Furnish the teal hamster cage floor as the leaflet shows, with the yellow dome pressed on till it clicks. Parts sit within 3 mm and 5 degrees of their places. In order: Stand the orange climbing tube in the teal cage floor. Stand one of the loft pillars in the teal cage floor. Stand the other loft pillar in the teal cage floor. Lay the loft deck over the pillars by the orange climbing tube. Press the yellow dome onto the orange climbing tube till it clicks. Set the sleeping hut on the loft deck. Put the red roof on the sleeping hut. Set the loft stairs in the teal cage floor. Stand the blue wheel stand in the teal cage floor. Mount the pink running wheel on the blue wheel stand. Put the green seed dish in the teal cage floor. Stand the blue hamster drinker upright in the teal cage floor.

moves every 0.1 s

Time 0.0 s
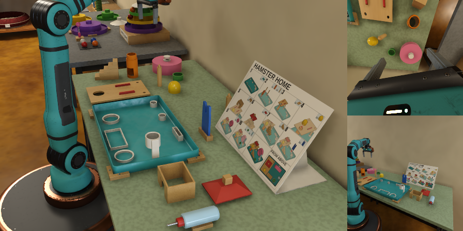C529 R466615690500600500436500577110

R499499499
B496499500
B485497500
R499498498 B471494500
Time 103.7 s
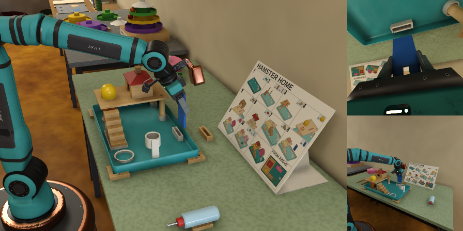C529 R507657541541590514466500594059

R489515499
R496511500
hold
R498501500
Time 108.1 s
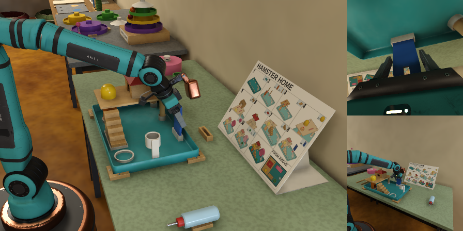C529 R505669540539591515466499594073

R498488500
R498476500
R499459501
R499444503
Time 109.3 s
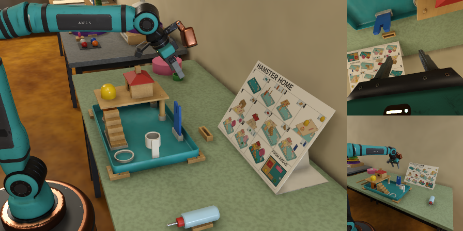C529 R503627559545587518464499593070

R492501571505497492500
R492509572505497492500
R492513571505498492500
R492516571505498492500
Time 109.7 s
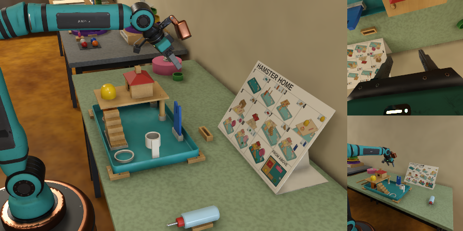C529 R500629582551583523461498592070

R492516571504498493500
R492516571504497492497
R492516572504497492500
R492517572505497492500
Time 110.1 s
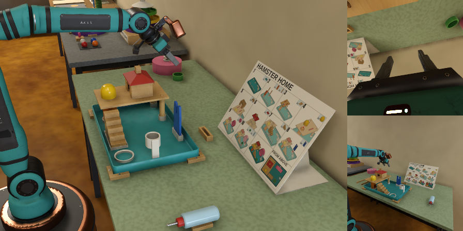C529 R498634605558577528459498591067

R492516571505497492500
R492516571504498493500
R492516571504498493500
R492516572504498492500
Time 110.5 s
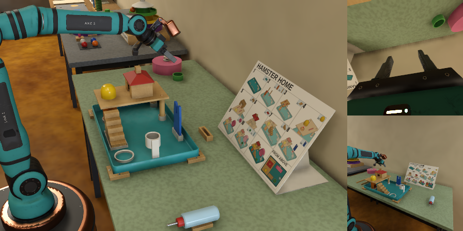C529 R495639628563571532457498590067

R492516571504497492500
R492516571504497492497
R492516571504497492500
R492515571504498492500
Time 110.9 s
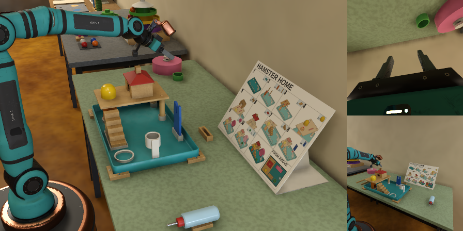C529 R493644651568564536455498589064

R491515571504498492500
R491515570504498492500
R492515570504497492500
R492515570504498492500
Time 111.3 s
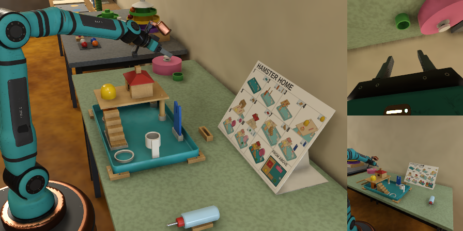C529 R490650673573556540453499588064

R492515570504498492500
R492514570504498492497
R492513566504498493497
R493512560503498493500
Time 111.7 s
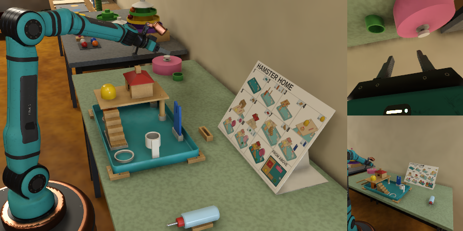C529 R488655696576548543451499587061

R495509548503498495500
R496507536502499496500
R497503522502499497500
R498501512
